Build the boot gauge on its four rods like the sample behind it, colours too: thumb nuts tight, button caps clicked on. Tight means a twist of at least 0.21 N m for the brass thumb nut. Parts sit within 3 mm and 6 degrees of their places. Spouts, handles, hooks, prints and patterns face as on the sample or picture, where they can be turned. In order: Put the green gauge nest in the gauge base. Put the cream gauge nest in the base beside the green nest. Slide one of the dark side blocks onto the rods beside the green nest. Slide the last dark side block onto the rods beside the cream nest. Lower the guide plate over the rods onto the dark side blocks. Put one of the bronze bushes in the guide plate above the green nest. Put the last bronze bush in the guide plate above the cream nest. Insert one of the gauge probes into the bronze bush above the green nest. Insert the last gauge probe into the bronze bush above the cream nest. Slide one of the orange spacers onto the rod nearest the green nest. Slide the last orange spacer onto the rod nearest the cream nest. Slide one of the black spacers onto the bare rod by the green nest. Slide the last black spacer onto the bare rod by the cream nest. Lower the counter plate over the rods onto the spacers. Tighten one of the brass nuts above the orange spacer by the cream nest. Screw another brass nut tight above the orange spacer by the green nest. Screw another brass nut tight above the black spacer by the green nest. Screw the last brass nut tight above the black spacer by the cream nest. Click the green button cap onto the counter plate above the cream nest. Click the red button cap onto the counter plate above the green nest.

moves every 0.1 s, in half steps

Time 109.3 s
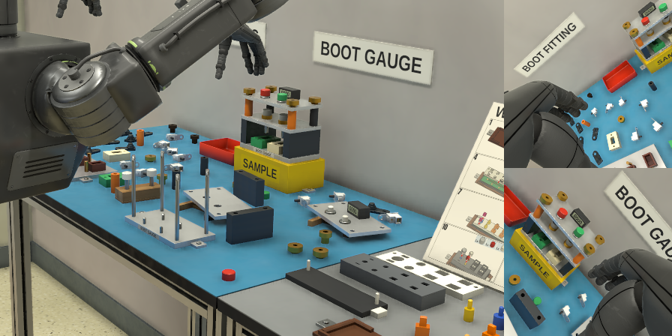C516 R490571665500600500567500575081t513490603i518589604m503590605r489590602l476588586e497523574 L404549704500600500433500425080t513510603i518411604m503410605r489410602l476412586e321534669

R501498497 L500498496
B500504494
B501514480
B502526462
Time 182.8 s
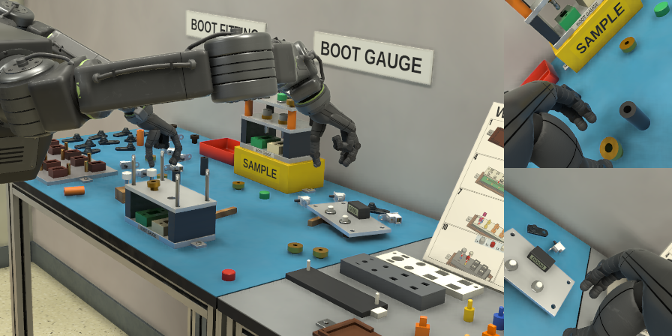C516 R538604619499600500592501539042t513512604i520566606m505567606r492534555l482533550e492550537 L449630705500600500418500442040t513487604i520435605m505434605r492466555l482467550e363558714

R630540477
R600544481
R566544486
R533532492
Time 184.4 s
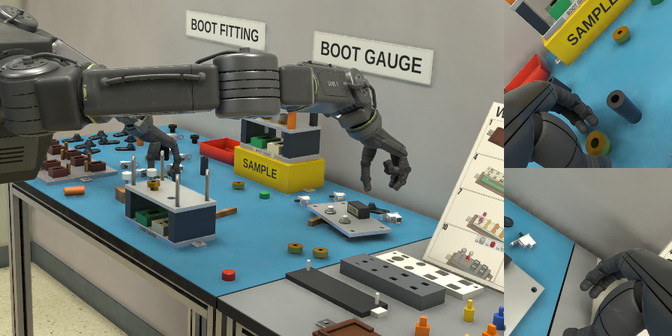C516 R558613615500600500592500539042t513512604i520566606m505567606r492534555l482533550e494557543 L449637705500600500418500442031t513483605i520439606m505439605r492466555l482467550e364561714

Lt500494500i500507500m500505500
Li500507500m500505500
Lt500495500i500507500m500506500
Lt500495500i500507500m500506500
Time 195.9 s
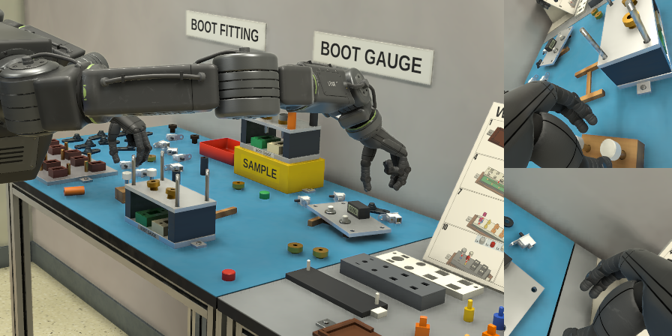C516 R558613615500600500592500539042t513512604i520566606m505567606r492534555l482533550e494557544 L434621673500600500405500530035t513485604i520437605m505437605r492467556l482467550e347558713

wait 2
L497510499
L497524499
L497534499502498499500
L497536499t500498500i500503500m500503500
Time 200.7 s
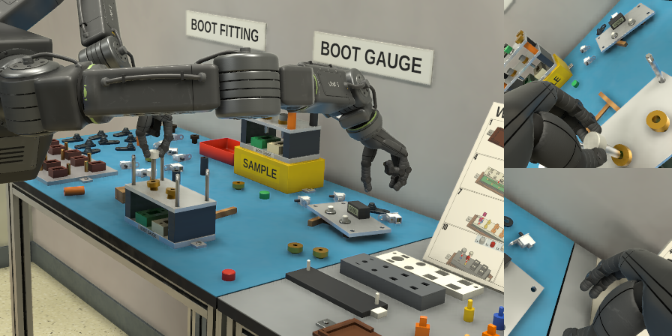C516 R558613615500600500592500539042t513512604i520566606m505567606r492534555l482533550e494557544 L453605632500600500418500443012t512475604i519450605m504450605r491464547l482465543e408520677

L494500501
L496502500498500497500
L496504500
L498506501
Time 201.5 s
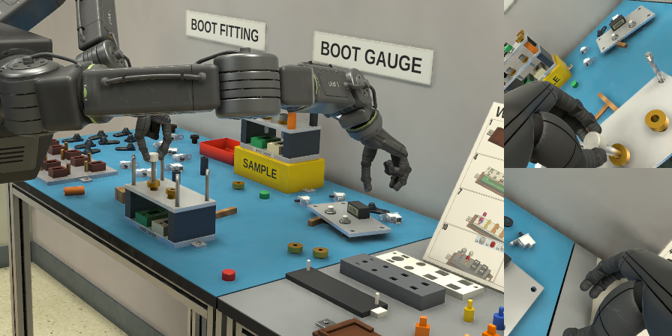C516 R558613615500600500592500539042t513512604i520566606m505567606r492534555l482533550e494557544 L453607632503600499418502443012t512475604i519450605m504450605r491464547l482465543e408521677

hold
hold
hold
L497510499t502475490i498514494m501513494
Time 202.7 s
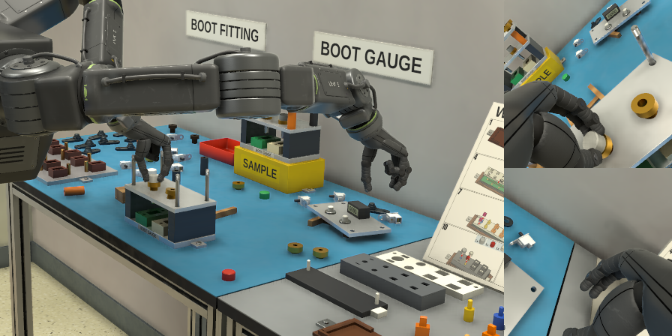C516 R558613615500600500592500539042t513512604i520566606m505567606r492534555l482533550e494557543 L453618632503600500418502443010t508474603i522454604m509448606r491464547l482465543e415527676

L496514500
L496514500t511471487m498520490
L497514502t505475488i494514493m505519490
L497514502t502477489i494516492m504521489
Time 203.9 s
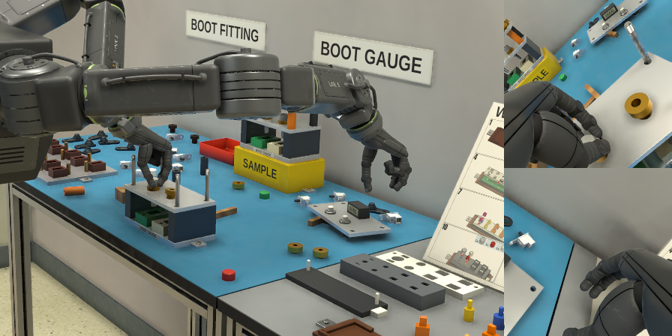C516 R558613615500600500592500539042t513512604i520566606m505567606r492534555l482533550e494557544 L453620632503600500418503443005t519471603i519455604m500451604r491464547l482465543e416529676

L489498504t495490496i500499499m504505497r500501502l500500501
L490496503t493506501i501488501m503494500r500501506l500501504
Lt492512501i501485501m501490500r500502507l501502504
Lt491515501i501485501m501489500l500501503
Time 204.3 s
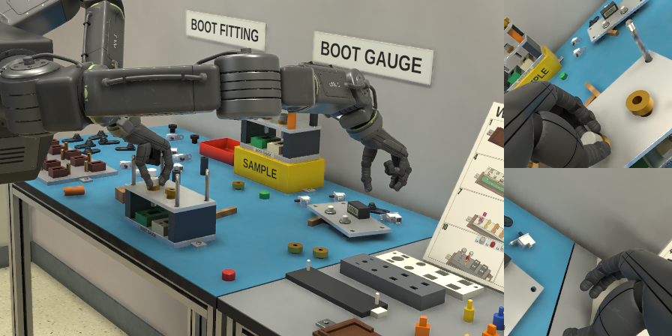C516 R558613615500600500592500539042t513512604i520566606m505567606r492534555l482533550e494557544 L452619632503600499418502443018t516476604i520445605m504444605r491466552l482466546e415529676

Li500493500m502492500
Lt499504500m501498500r500500502l500500501
Lt501500500l500500501
Ll500500501
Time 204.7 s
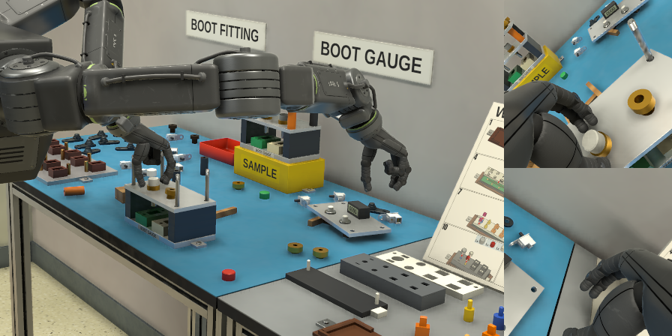C516 R558613615500600500592500539042t513512604i520566606m505567606r492534555l482533550e494557544 L452619632503600499418502443034t512485604i520438605m506437605r491467555l481466548e415529676

Ll500500501
hold
Ll501500501
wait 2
L497482502l500501501
L496466500t500498500i500502500m500502500
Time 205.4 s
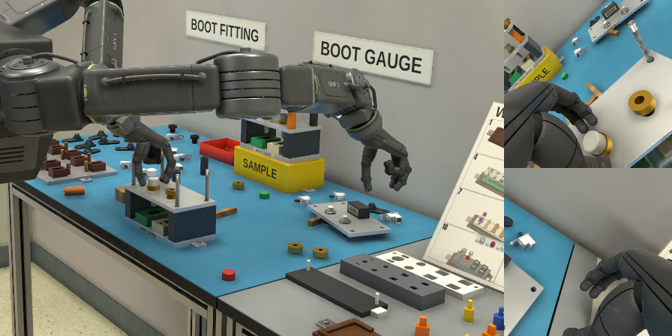C516 R558613615500600500592500539042t513512604i520566606m505567606r492534555l482533550e494557543 L452618632503600499418502443033t513484604i520438605m505438605r491467556l482467550e415529676

L496466500t500496500i500504500m500505500
Li500504500
L498492501t500496500i500504500m500505500
Li500504500m500505500
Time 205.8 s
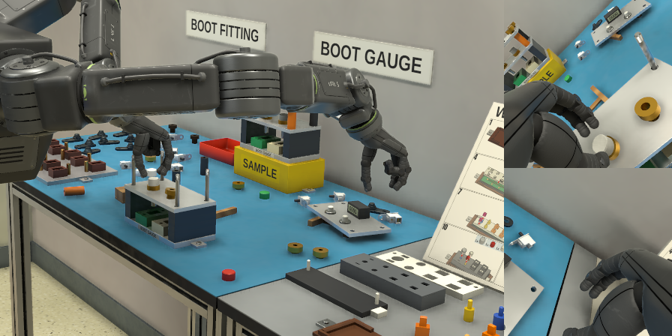C516 R558613615500600500592500539042t513512604i520566606m505567606r492534555l482533550e494557543 L452614632503600499418502443023t513479604i520443605m505444605r491467556l482467550e413526677

Lt500497500i500504500
Lt500497500i500504500m500505500
Lt500497500i500504500m500505500
Lt500497500i500504500m500505500
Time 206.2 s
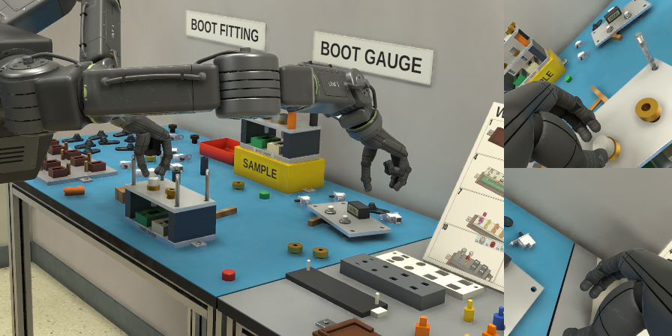C516 R558613615500600500592500539042t513512604i520566606m505567606r492534555l482533550e494557544 L452614632503600499418502443014t513476604i520448605m505450605r491467556l482467550e413526677

L497502499t500497500i500504500
L497506499t500496500i500504500
L497508499
L497510499t500496500
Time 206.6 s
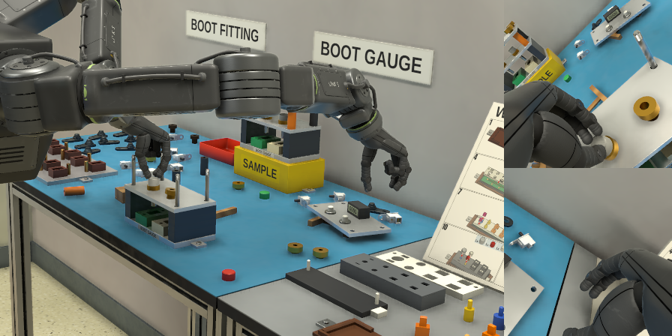C516 R558613615500600500592500539042t513512604i520566606m505567606r492534555l482533550e494557544 L452615632503600499418502443007t513472604i520452605m505452605r491467556l482467550e413527677

L498510501t500498500
L497510502t500494498i499504499m500504499r500500499l501500499e505504492
L497512502t501485494i498508497m499506497r500500497l501500498e506504494
L496514500t502480492i498511496m499508497
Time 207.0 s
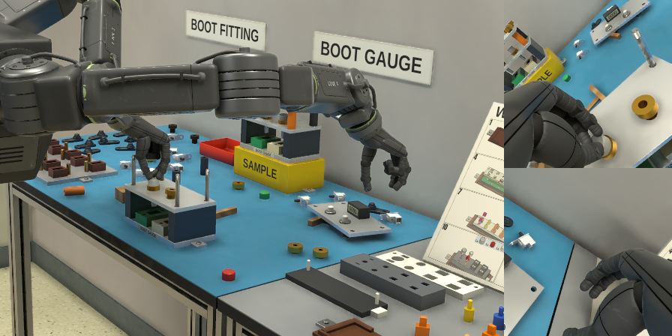C516 R558613615500600500592500539042t513512604i520566606m505567606r492534555l482533550e494557544 L452616632503600499418502443001t512468603i520452605m505458602r491467554l482467549e414527676

L497514502l501500498
L498514504t503483493m500503499r500500497l501500498
Lt503487495i497509496m500501500
Lt502491497i497507497m500499501l500500498
L499514505t502494498i498506498m500498501r500500498l500500498
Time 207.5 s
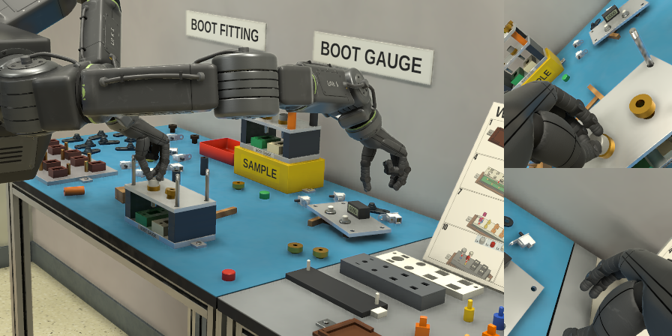C516 R558613615500600500592500539042t513512604i520566606m505567606r492534555l482533550e494557544 L452617632503600499418502443000t511467603i520452605m504460602r492467551l482467546e414527676

Lt502496499i499505499m501497502r500500498
Lt502497500i499504499m501496502r500499498l500499498
Lt502497500
L498508504t502499500i499502499m500495502l500499500
L498496504t501504501i500497500m500491503r500500502l500500501
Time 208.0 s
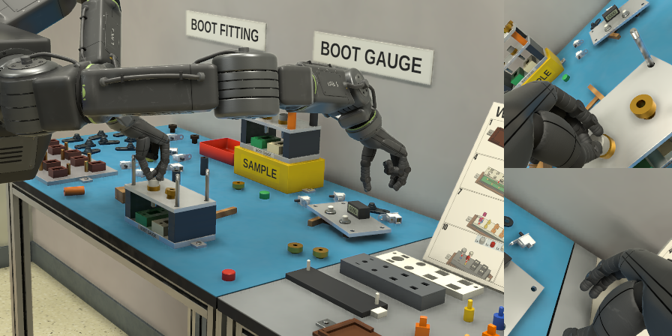C516 R558613615500600500592500539042t513512604i520566606m505567606r492534555l482533550e494557544 L452616632503600499418502443000t512467603i520453606m505459602r492466549l482466544e414527676

L499480505t501509501i500492500m500486503r500500505l500501504
L497462506t501511501i501490500m500485503r500500504
L494440517t500509501i499492500m500489501
L489418541i499496500m500496500r500500502l500500501e420440526
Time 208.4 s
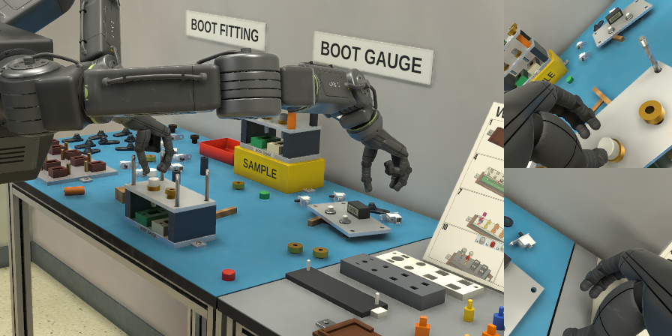C516 R558613615500600500592500539042t513512604i520566606m505567606r492534555l482533550e494557544 L452612633502600499418502443021t513478604i521443605m505443605r492466553l482467547e411524677

L486418575t500503500i499497500m500497500l500500501e392434541
L483432610501498502500t500506500i500494500m500494500r500500502l500500501e375452560
L480462632l501500501e377490579
L479492642l501500501
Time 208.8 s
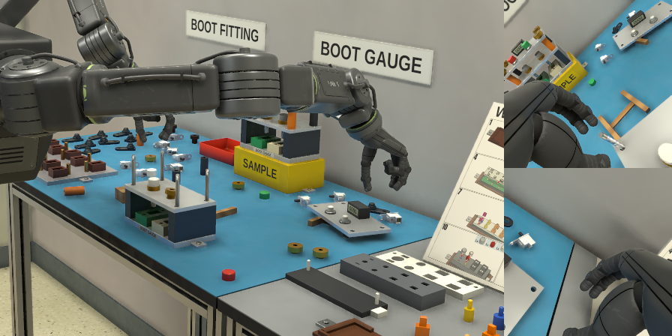C516 R558613615500600500592500539042t513512604i520566606m505567606r492534555l482533550e494557544 L451601646502600499418501442031t513482604i520439605m505439605r492466555l482467548e392516687

L479520642501500502500l500500501e399566601
L479544638l500500501e409604605
L480568623e423628598
L482590603501500502500e442634578
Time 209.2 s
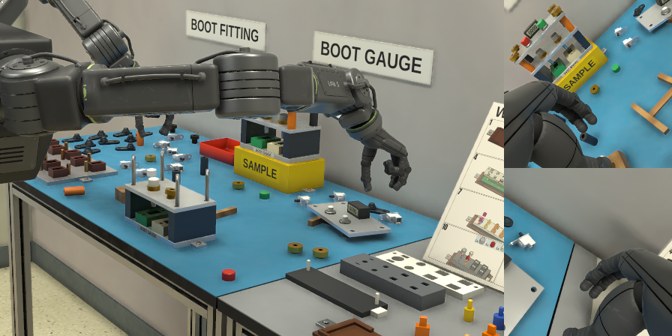C516 R558613615500600500592500539042t513512604i520566606m505567606r492534555l482533550e494557544 L448604669501600499418500443036t512485605i520436605m505436605r492466556l482467550e375529703

L486594575e466616553
L490582546503498501500e486588531
L493556520e498560517
L497530506
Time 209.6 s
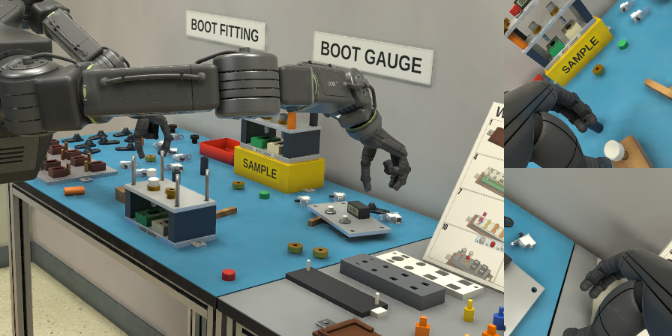C516 R558613615500600500592500539042t513512604i520566606m505567606r492534555l482533550e494557543 L446619681500600500418500442036t512485605i520436605m505436605r492466556l482467550e371545711

hold
L499504498500500500500
hold
hold
hold
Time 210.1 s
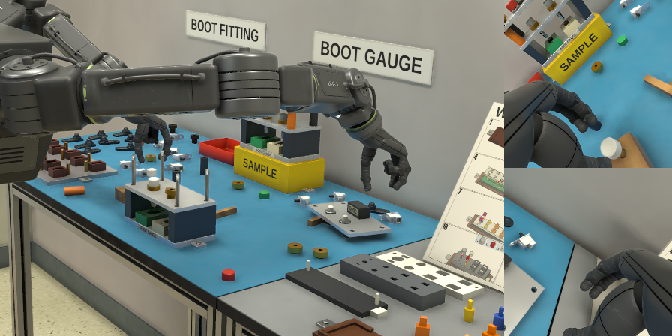C516 R558613615500600500592500539042t513512604i520566606m505567606r492534555l482533550e494557543 L446621681500600500419500442036t512485605i520436605m505436605r492466556l482467550e371547711

L497498499
L499504498
L499516498500502500500
L501528497
L499534498
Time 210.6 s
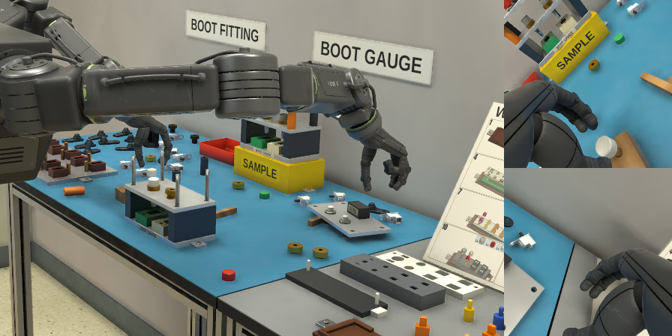C516 R558613615500600500592500539042t513512604i520566606m505567606r492534555l482533550e494557543 L446624681500600500418500443036t512485605i520436605m505436605r492466556l482467550e372549711

L499532498t500495500i500505500m500505500e513528502
L497526499e508524502
L497516499t500495500i500506500m500505500e505518501
Lt500496500i500506500m500505500
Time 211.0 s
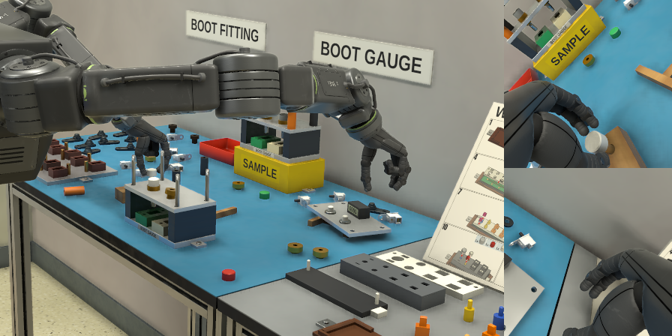C516 R558613615500600500592500539042t513512604i520566606m505567606r492534555l482533550e494557543 L446628681500600500418500443025t513480605i520442606m505441605r492466556l482467550e373552712

Lt500496500i500506500m500505500
Lt500496500i500506500m500505500
Lt500496500i500506500m500505500
Lt500495500i500506500m500505500
